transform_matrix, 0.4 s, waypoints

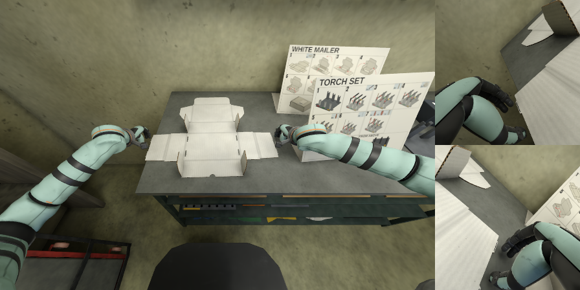R 556 -259 16, 18 5 -98, 98 -8 17, 33, tips 12 17 104, 18 63 106, 4 62 105. L 551 302 13, 18 -5 -98, -98 -9 -18, 34, tips 12 -16 104, 18 -62 105, 4 -63 105. Base. Head 0 43. Camera 147 0 488, 63 0 -78, 0 -100 0
right matrix: 0.068 0.981 0.179 0.556 0.995 -0.079 0.054 -0.259 0.067 0.175 -0.982 0.016; gripper: 0.033; thumb: 0.012 0.017 0.104; index: 0.018 0.063 0.106; middle: 0.004 0.062 0.105
left matrix: 0.084 -0.980 0.181 0.551 -0.994 -0.095 -0.052 0.302 0.068 -0.176 -0.982 0.013; gripper: 0.034; thumb: 0.012 -0.016 0.104; index: 0.018 -0.062 0.105; middle: 0.004 -0.063 0.105
base: 0.000 0.000 0.000
head: 0.000 0.750

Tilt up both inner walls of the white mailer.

right matrix: 0.068 0.981 0.182 0.557 0.995 -0.079 0.054 -0.259 0.068 0.177 -0.982 0.025; gripper: 0.035; thumb: 0.014 0.015 0.105
left matrix: 0.084 -0.980 0.181 0.552 -0.994 -0.094 -0.052 0.302 0.068 -0.175 -0.982 0.026; index: 0.018 -0.063 0.106; middle: 0.004 -0.062 0.105
